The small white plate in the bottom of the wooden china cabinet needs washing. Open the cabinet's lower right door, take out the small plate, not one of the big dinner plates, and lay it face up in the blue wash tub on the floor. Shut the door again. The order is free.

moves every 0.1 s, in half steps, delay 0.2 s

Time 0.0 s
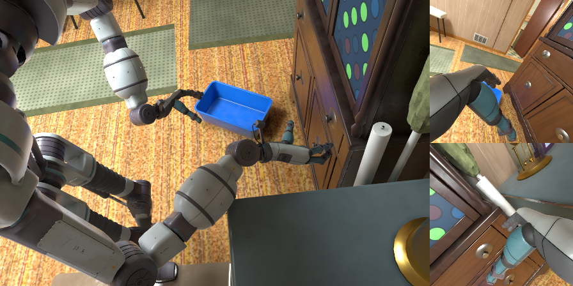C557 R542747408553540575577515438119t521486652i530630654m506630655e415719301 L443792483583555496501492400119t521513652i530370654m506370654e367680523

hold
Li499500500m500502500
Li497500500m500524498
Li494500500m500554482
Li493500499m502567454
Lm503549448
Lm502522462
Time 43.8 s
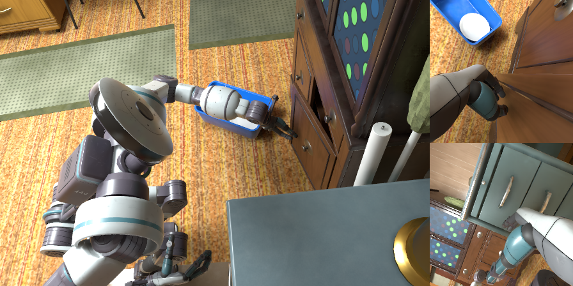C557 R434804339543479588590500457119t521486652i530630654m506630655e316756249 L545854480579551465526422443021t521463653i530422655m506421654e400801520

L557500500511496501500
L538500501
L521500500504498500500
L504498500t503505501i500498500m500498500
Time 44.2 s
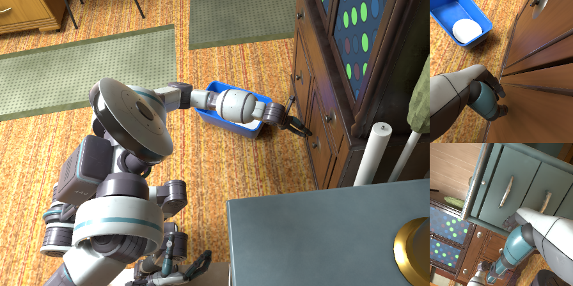C557 R435804339542479588590500457119t521486652i530630654m506630655e316756249 L560854482579555473529428437019t519461652i530422655m506421654e418807513

L486498504t505510502i500494500m500494501
L462492511t506516502i500491500m500491501
L433482517t504516501i500489500m500489500
L416480524t500512500i500489500m500489500
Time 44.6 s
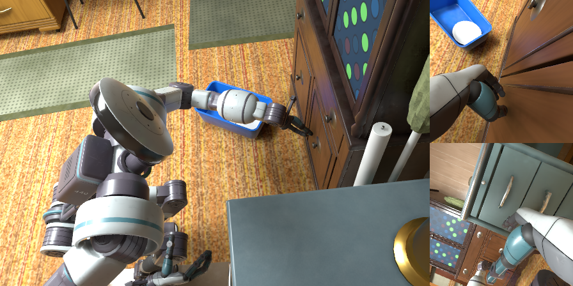C557 R435805339542479588590500457119t521486652i530630654m506630655e316756249 L557853483579556474529429437032t522469654i530416655m506416655e416805515

L409478527i500491500m500491500
L410478525m500495500
L425482520e434450536
L444488514
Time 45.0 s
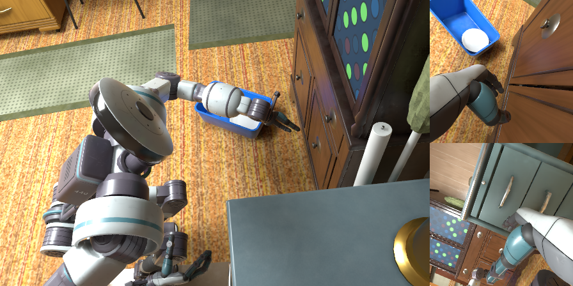C557 R435804339542478588590500457119t521486652i530630654m506630655e316756249 L541849487579556474529429437054t522480654i530405655m506405655e403798522

L471494507t499500500
hold
L500500500
hold
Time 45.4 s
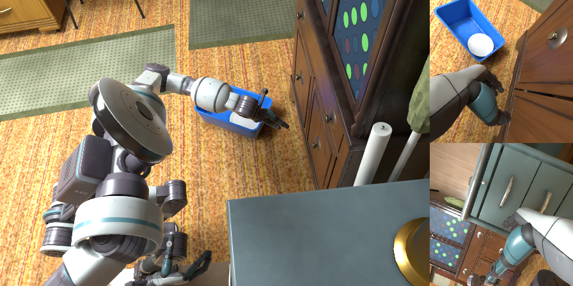C557 R434805339542478588590500457119t521486652i530630654m506630655e316756249 L531847490579555474529428437056t522481654i530404655m506404655e393789528

L500500500
hold
hold
hold
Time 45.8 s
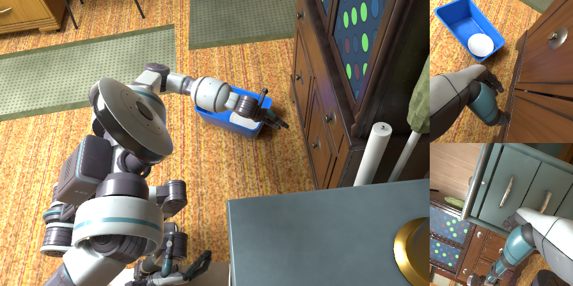C557 R435804339542479588590500457119t521486652i530630654m506630655e316756249 L531847490579556474529428437056t521480654i530404655m506404655e393789528

hold
hold
hold
hold
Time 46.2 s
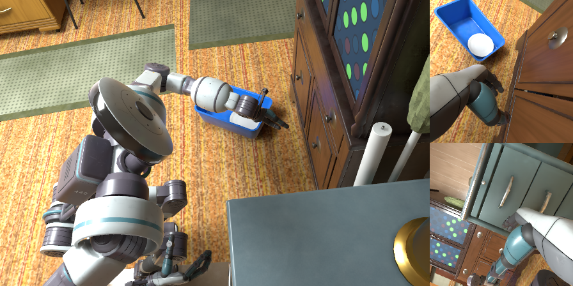C557 R434804339542479588590500457119t521486652i530630654m506630655e316756249 L531847490579556474529428437056t521480654i530404655m506404655e393789528

done
